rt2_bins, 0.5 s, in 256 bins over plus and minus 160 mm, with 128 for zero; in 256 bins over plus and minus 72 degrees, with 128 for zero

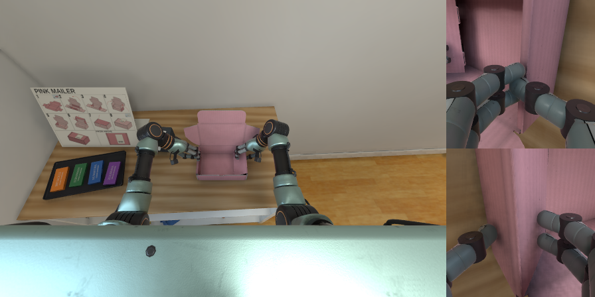R 491 -92 57, 1 44 -90, 0 90 44, 35, tips 0 -30 145, 12 22 146, -12 22 147. L 472 122 86, 0 -61 -80, 0 80 -61, 0, tips 0 -1 142, 12 -4 147, -12 -4 147. Base. Head 0 60. Camera 118 0 770, 50 0 -86, 0 -100 0

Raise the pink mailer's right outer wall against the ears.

0 128 124 122 128 128 128 255 128 148 120 128 108 121 128 107 121 128 128 128 128 128 128 255 128 128 128 128 128 128 128 128 128 128 128 128 128 128
